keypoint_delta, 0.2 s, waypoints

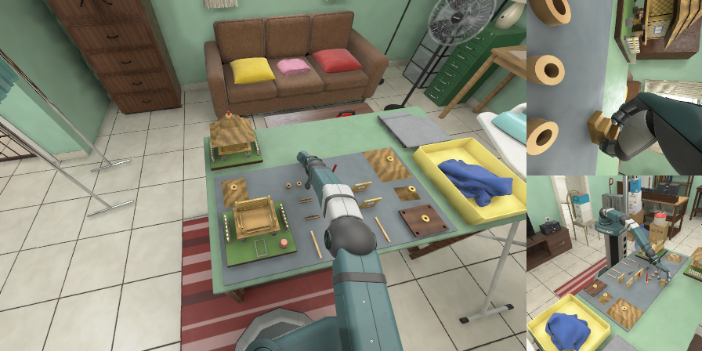R 227 759 631, 54 70 47, -65 0 76, 24, tips 16 26 124, 21 66 125, 4 66 125. Base. Head 72 54. Camera 803, 0 81 58, 100 0 0

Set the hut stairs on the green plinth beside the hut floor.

R500490500491500511509500489t502524492i499484495m500492497 B500500500
